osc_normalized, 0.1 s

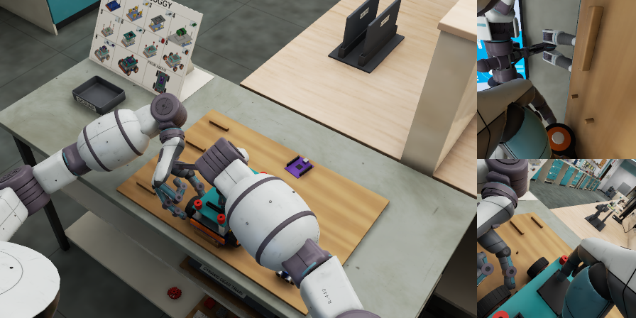R 782 3 888, 1 1 -100, 94 34 1, 47, tips 21 12 153, 21 104 154, 9 54 93. L 725 89 821, -2 -83 -56, 100 -1 -1, 37, tips 22 -19 153, 21 -98 155, 9 -56 78. Base. Camera 111 -545 1905, 54 42 -72, 61 -79 0

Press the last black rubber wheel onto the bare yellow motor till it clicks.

[0.000, 0.000, 0.000, 0.000, 0.000, 0.000, 0.20, 0.000, 0.000, 0.000, 0.000, 0.000, 0.000, 0.000, 0.000, 0.000, 0.000, 0.000, 0.000, 0.000, 0.000, 0.000, 0.23, 0.000, 0.032, -0.002, 0.006, -0.027, 0.001, 0.000, 0.006, 0.038, 0.000, 0.000, 0.000]
